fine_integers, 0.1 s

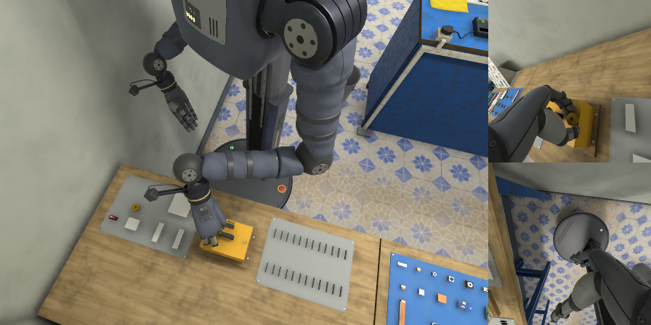R 175 -113 71, 9 92 -37, -8 -36 -93, 96, tips 15 -12 123, 21 106 124, 4 106 125, -13 107 122, -28 104 102. L 390 211 102, 0 0 -100, -43 -90 0, 29, tips 15 -25 124, 24 -69 126, 6 -69 125, -10 -40 62, -22 -40 57. Base. Camera 424 392 847, -31 -30 -90, -68 73 -1
17491,-11334,7068,-19441,1433,-332,9600,1495,-1202,12307,2111,10565,12424,395,10633,12532,-1255,10668,12163,-2814,10436,10223,38964,21082,10197,30606,-6891,49,2869,1491,-2506,12416,2378,-6878,12563,638,-6872,12548,-952,-4032,6237,-2176,-4004,5710,0,0,0

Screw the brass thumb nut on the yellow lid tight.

17454,-11238,7084,-19447,1429,-336,9600,1492,-1200,12307,2112,10562,12425,393,10631,12533,-1256,10666,12164,-2815,10434,10224,38919,21187,10203,30747,-6553,43,2889,1480,-2485,12416,2384,-6908,12573,637,-6862,12551,-953,-4032,6413,-2166,-4004,5806,-1,0,1
